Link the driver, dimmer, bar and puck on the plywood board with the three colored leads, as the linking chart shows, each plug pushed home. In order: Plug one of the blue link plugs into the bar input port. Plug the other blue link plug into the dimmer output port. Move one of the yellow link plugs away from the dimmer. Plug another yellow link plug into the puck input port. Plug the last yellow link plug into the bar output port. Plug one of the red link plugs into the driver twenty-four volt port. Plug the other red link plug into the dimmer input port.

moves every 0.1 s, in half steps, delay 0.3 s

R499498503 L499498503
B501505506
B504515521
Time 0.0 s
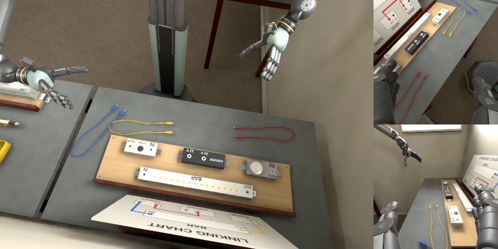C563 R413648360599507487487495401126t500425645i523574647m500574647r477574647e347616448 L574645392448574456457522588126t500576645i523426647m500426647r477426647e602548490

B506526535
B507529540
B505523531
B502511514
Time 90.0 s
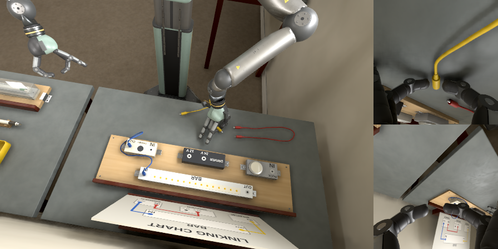C563 R384666385525584452581509557022t500479629i523603629m500519631r477603629e340588488 L552715356521591465577507563019t500519629i523400631m500482631r477400631e595602396

Li500496496
L504500502
hold
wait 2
L493498507500494500500
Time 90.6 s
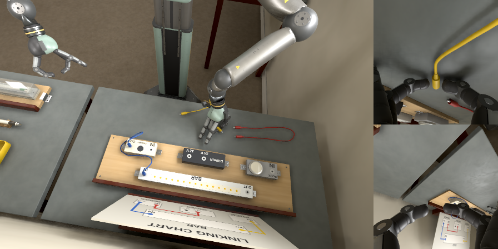C563 R384666385525584452581509557022t500479629i523603629m500519631r477603629e340588488 L553715356521591465577506563018t500519629i523400631m500482631r477398629e595602396

L487496513500490500500
L485498514499488498500
L487502513499490498500
L494508509500494500500
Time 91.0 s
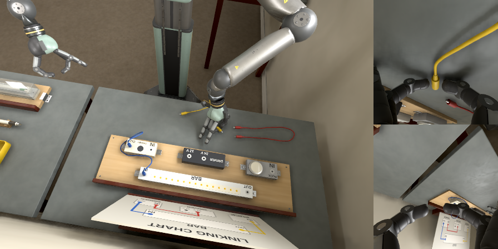C563 R384666385525584452581509557022t500479629i523603629m500519631r477603629e340588488 L551715357523591466574506567018t500519629i523400631m500482631r477398629e594603395

L499510503
L501508502i500498498
Li500498498
Lt500501502
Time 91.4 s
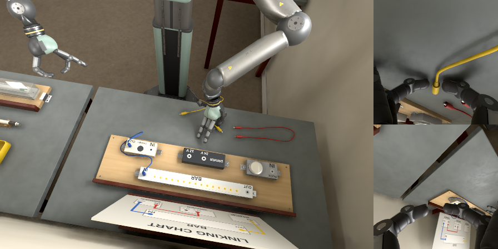C563 R384666385525584452581509557022t500479629i523603629m500519631r477603629e340588488 L550716358524591467571506570018t500518628i523399631m500482631r477398629e591605393

Li500497497
Lt500500502i500498498m500502500
Lt500497502m500505500
Lm500505500
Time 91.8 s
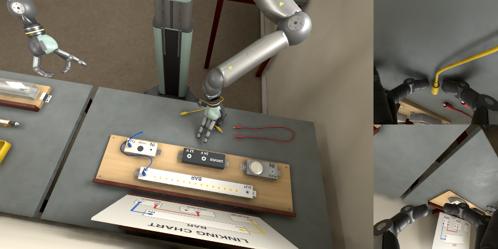C563 R384666385525584452581509557022t500479629i523603629m500519631r477603629e340588488 L550716358524591467571506570018t500518628i523399631m500483631r477398629e591605393

Lt500497501m500505499
Lt500497501m500505500
Lm500505500
Lt500497501m500505500
Lt500502501m500501499
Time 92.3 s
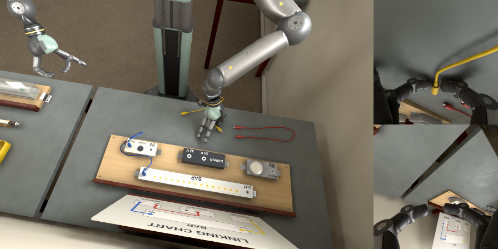C563 R384666385525584452581509557022t500479629i523603629m500519631r477603629e340588488 L550716358524591467571506570010t500516628i523399631m500488631r477398629e591605393

Lt500498499i500500499m500507496r500502502
Lt500493496i500503502m500514490r500506505
Lt500489494i500506505m500519487
Li500508506m500518487r500506505
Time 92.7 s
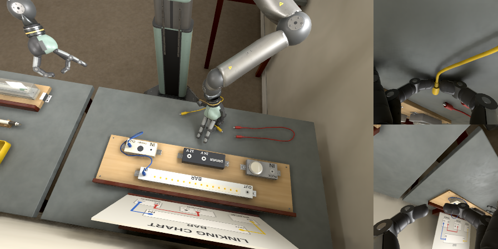C563 R384666385525584452581509557022t500479629i523603629m500519631r477603629e340588488 L549716358524591467571507570006t500515628i523399631m500491631r477398629e591605393

Lt500488494i500508507m500519487r500506505
Li500509507r500507505
Lr500507505
L505506504r500506504
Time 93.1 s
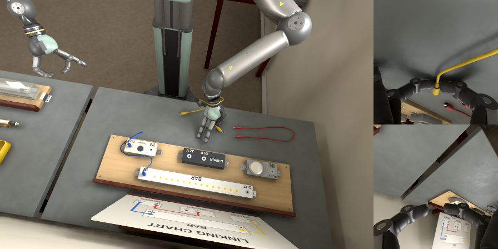C563 R384666385525584452581509557022t500479629i523603629m500519631r477603629e340588488 L549716358523591466571508570006t500515628i523402633m500491631r477405635e591605393

L505500504r500506504
L505492504
L506484501
L504480502
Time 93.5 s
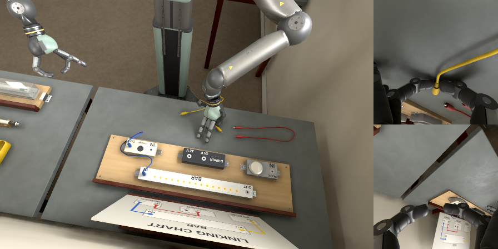C563 R384666385525584452581509557022t500479629i523603629m500519631r477603629e340588488 L549716358523591466571508570006t500514628i523402633m500491631r477412640e592605394

L501476502t500490494i500504503m500518488
L501476502t500493496i500503502m500512493
L501486502t500495497m500510495
hold
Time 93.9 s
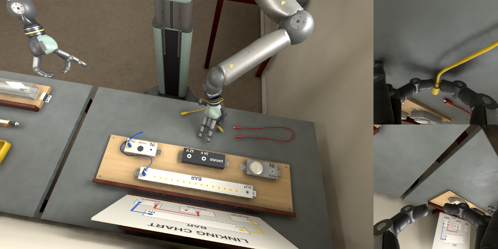C563 R384666385525584452581509557022t500479629i523603629m500519631r477603629e340588488 L549713358524591467571507570006t500514628i523410639m500491631r477415642e592603394

hold
L506482501t500493496i500499499m500511493r500499499
L508464502t500490494m500516489
L519452500505500504500i500500499m500517488r500500499
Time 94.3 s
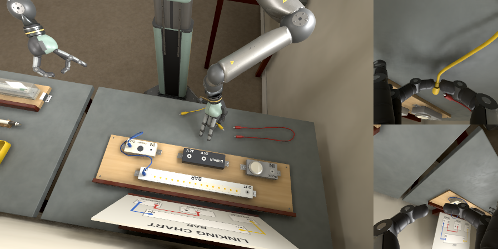C563 R384666385525584452581509557022t500479629i523603629m500519631r477603629e340588488 L549710358524591467571506570005t500515629i523412641m500491631r477415642e593602394

L531448497513500513500t500488493i500503502m500518488r500502501
L551446491526496526500t500487492i500505503m500520486r500504502
L567450486538494540500t500485490i500506503m500523483r500505502
L581452474540488551500t500484490i500502501m500524481
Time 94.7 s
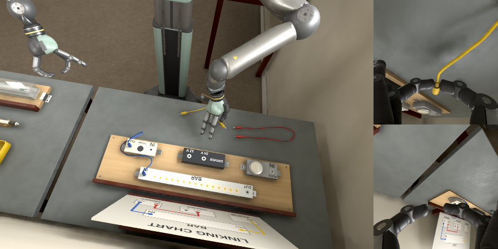C563 R384666385525584452581509557022t500479629i523603629m500519631r477603629e340588488 L553701358520594471571506570005t500514629i523412640m500491631r477416642e600596398

L591456468537478554500t500483489i500502501m500526479r500503501e538482544
L594464458528466551500t500482488i500503501m500528476r500502501e519486521
L593472452522456545500t500480486i500503501m500530473e501500502
L585478448515448538500t500481487i500503501m500529475r500502501
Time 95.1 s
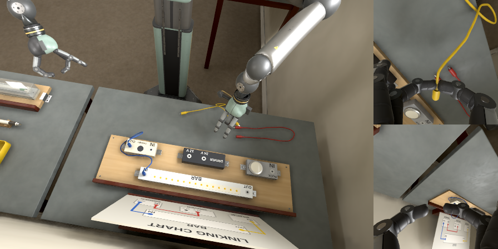C563 R384666385525584452581509557022t500479629i523603629m500519631r477603629e340588488 L567692354493600496563508577000t500512627i523417643m500494629r477421644e613591412

L577484443508438531500t500484490i500505502m500526480r500504502
L571490440500432526500t500487492i500505502m500523484
L559496440496428524500t500485490i500503501m500526480r500501500
L549500440493426526500t500482488m500528476
